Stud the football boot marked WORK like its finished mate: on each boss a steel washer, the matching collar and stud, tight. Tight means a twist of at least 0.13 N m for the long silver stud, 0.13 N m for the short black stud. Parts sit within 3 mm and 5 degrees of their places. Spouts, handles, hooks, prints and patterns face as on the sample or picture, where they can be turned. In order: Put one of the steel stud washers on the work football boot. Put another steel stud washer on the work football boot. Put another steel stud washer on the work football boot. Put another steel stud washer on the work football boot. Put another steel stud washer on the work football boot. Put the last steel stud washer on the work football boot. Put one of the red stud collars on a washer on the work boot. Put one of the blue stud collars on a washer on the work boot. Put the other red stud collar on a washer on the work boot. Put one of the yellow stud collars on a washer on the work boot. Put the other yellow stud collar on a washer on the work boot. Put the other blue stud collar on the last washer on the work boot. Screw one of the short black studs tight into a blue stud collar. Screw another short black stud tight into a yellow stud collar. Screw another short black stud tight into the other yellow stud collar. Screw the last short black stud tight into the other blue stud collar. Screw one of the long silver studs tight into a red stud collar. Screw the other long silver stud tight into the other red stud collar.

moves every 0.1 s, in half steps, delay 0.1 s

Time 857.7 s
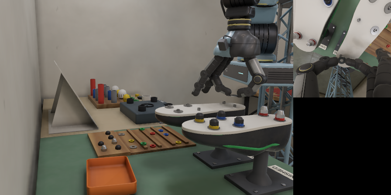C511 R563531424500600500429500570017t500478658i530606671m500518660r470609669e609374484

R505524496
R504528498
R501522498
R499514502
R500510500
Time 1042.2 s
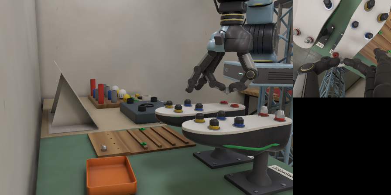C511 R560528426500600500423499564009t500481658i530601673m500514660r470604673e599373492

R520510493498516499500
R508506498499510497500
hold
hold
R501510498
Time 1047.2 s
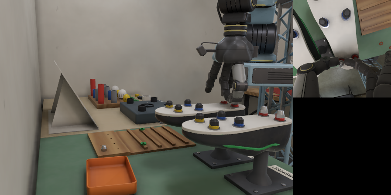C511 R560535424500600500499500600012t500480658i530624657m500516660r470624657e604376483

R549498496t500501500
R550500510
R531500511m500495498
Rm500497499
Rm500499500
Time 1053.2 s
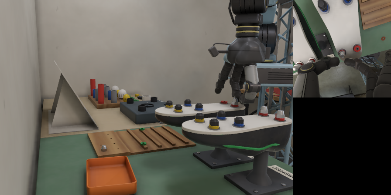C511 R568535424500600500499500600012t500481658i530624657m500516660r470624657e607375484

R460500516
R450500506
R456502493t500504499
R490500481t500505498
R526500478
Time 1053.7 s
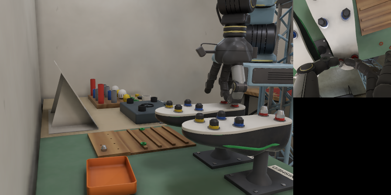C511 R560535424500600500499500600012t500481658i530624657m500516660r470624657e603376482

R546498496t500501499
R546500513
R511500520
R475500520
R452502507
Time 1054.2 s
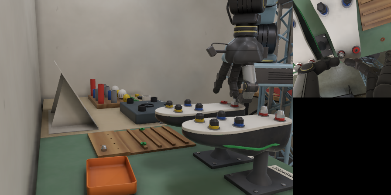C511 R565535425499600500499500600014t500479659i530624657m500516660r470624657e606375484

R453504494t500503499
R488502481
R525498480
R546498496
R548500514m500497499
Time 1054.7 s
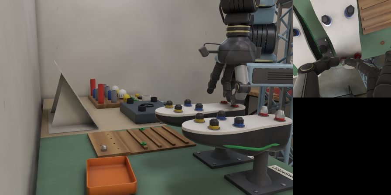C511 R563535423500600500499500600016t500481658i530624657m500520661r470624657e604376482

R511502520
R475500520
R452500507
R451502493
R485502482t500505498
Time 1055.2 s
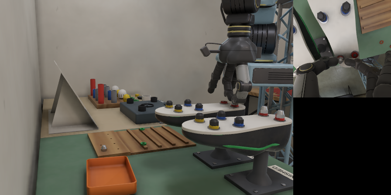C511 R560535425500600500499500600014t500479659i530624657m500517660r470624657e603376483

R524500482t500503499
R546500496t500501500
R555500513
R538500510m500496499
hold
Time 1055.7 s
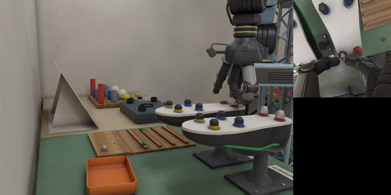C511 R569535424499600500499500600012t500482658i530624657m500517660r470624657e607375483

Rm500499500
R499500502
Rm500501500
hold
hold
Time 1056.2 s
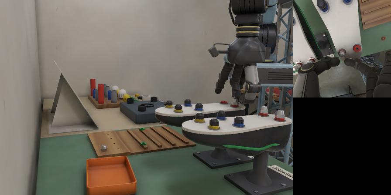C511 R568536424500600500499500600012t500482658i530624657m500517660r470624657e607375483

hold
hold
R493498505503472499500t500499500
R486498508504444500500
R483500506506430501500
R483500502506430501500
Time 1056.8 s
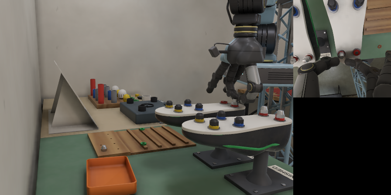C511 R566535425499600503467497594013t500480658i530624657m500517660r470624657e604375484

R484500495505430503500
R485500494505434503500m500498500
R490500497503458502500m500495500
R495500497
Rm500495500
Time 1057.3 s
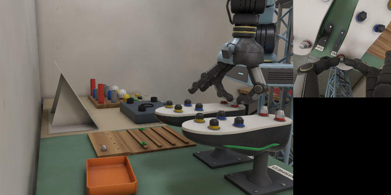C511 R563535424495600506429493570010t500480658i530624657m500513660r470624657e601376484

Rm500495500
Rt500504498m500496498r500499500
Rt500509495i500494505m500489493r500495504
Rt500514492i500493506m500482487r500493506
R500500500500502500500t500515491i500492506m500480486r500492506
R500500500500504500500t500516492i500492506m500478486r500492506
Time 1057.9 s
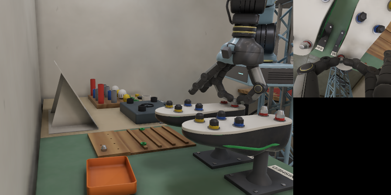C511 R563535424495600505430493571009t500480658i530619662m500512661r470619661e601376484

R497500501500506500500t500516491i500492506r500492506
R497500501499508502500i500492505r500492505
R497500501499508502500i500492505m500478485r500492505
R498500499500508500500i500492505r500492505
R498500499500508500500i500492505r500492505
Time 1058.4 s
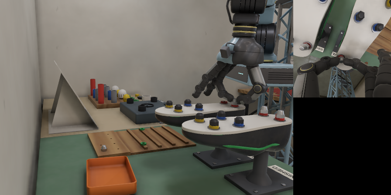C511 R563535424495600505434493574009t500480659i530607670m500512661r470607670e602376483

R497500501500508500500i500492505r500492504
R497500501500508500500i500493503r500493504
R497500501500508500500i500496502r500494503
R498500499500508500500
R498500499500508500500i500497501
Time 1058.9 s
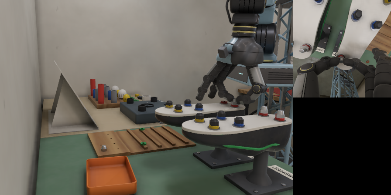C511 R563535424496600505438493578009t500480659i530597675m500512661r470597675e602376483

R498500499500510500500
R497500501500512500500
R497500501500512500500
R497500501500512500500
R498500499500514500500
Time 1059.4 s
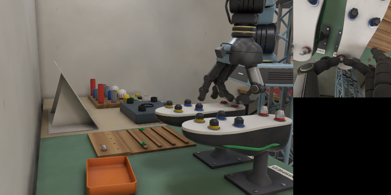C511 R563535424497600506445493583009t500480659i530594676m500512661r470595676e602376483

R498500499502516501500
R497500501502522501500
R497500501500528500500
R497500501500526500500
R498500499499518502500
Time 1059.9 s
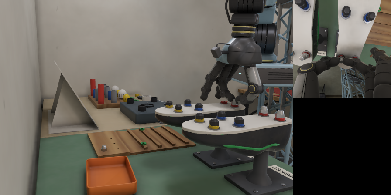C511 R563535424497600506458493590009t500480659i530594676m500513661r470595676e603376482

R498500499499514502500
R500500500500496500500
R500500500501492498500
hold
hold
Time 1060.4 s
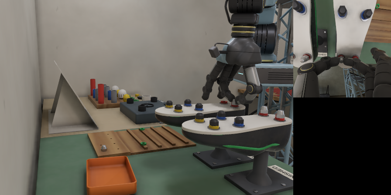C511 R563535424498600506462493592009t500481659i530594676m500513661r470595676e604376482

hold
Rt500509495m500485491
Rt500502499m500497499
Rt500499500m500501500
hold
Rt500498500m500502500
Rt500498500
Rt500497500m500503500
Rt500499500i500506497m500503500r500505497
Rt500501499i500516491m500503499r500517491
Rt500502499i500517491r500519489
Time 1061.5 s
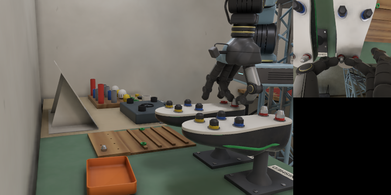C511 R563535424498600506462493592015t500478659i530600674m500517661r470601673e603376482

R499494502500496500500t500502499i500516490m500500499r500518489
R497480501500484500500t500502500i500513491r500512491
R483466502498474499500i500512491r500510492
R453462505498470499500t500501500r500507494
R423468509498468499500t500498500i500506495m500502500
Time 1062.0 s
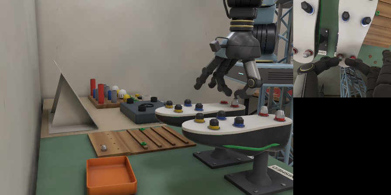C511 R561531425497600505451494587014t500480658i530620660m500517660r470622660e603375485

R400480509498466499500
R390492510497466498500m500502500
R385500512497466498500
R386506510498466499500
R387512511498464499500
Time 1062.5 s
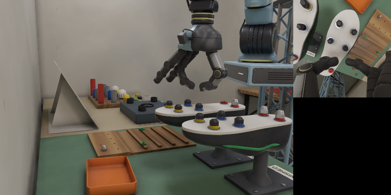C511 R531527428498600503424496565017t500478658i530624657m500519660r470624657e587378488

R390518510498464499500
R389524512498464499500
R390528510498466499500
R390534510498468499500
R395540511498468499500
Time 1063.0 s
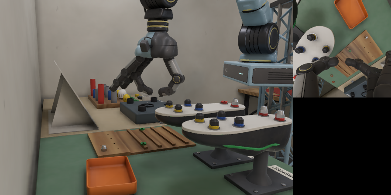C511 R502534430499600501407499538018t500478658i530624657m500519660r470624657e567388487

R397548510498468499500
R403554508498472499500
R407564509497480501500
R417572508497488501500
R431580508
